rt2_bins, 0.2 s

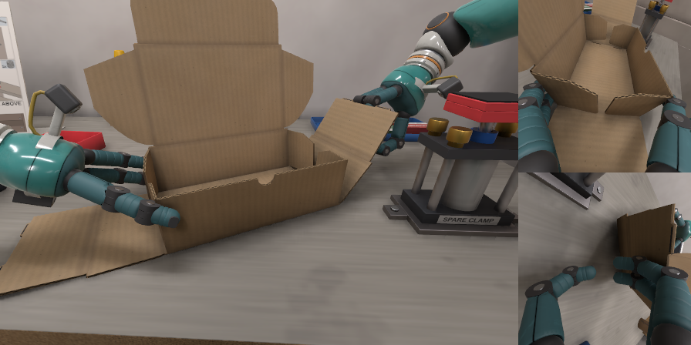R 489 -358 54, -12 70 -70, 8 71 70, 21, tips 0 -20 129, 12 19 131, -12 19 131. L 485 -25 42, -1 -90 -44, -98 -7 16, 126, tips 0 87 138, 12 -83 141, -12 -81 143. Base. Head -22 27. Camera 190 -35 200, 83 -34 -45, -38 -92 0

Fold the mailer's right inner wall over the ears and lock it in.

0 128 154 138 129 126 128 210 128 128 128 128 128 128 128 128 128 128 128 128 128 128 128 0 128 128 128 128 128 128 128 128 128 128 128 128 128 128
